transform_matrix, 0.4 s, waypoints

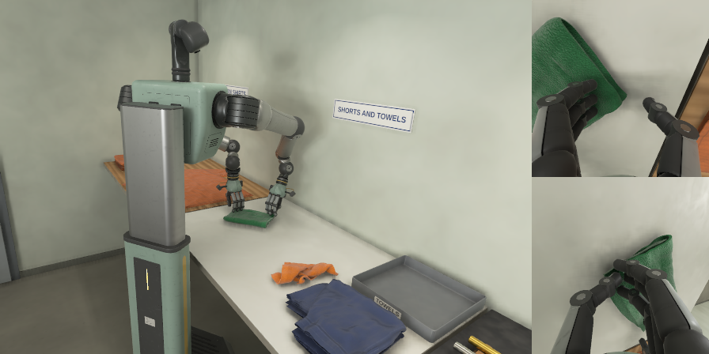R 499 -215 40, -42 11 -90, -87 24 44, 0, tips 0 -6 145, 23 0 145, 0 11 148, -23 0 145. L 485 -3 37, -2 -5 -100, 57 82 -5, 67, tips 0 43 145, 23 -42 147, 0 -41 146, -23 -42 147. Base. Camera -1009 -755 722, 89 35 -30, 37 -93 5
right matrix: -0.265 -0.867 -0.423 0.499 -0.964 0.242 0.109 -0.215 0.008 0.436 -0.900 0.040; gripper: 0.000; thumb: 0.000 -0.006 0.145; index: 0.023 0.000 0.145; middle: 0.000 0.011 0.148; ring: -0.023 0.000 0.145
left matrix: -0.824 0.566 -0.024 0.485 0.566 0.823 -0.050 -0.003 -0.009 -0.055 -0.998 0.037; gripper: 0.067; thumb: 0.000 0.043 0.145; index: 0.023 -0.042 0.147; middle: 0.000 -0.041 0.146; ring: -0.023 -0.042 0.147
base: 0.000 0.000 0.000

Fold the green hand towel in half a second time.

right matrix: -0.335 -0.848 -0.410 0.502 -0.942 0.307 0.135 -0.218 0.012 0.431 -0.902 0.042; thumb: 0.000 -0.010 0.144; index: 0.023 0.007 0.146; middle: 0.000 0.006 0.145; ring: -0.023 0.008 0.146
left matrix: -0.824 0.566 -0.024 0.484 0.566 0.823 -0.050 -0.004 -0.008 -0.055 -0.998 0.037; middle: 0.000 -0.042 0.146
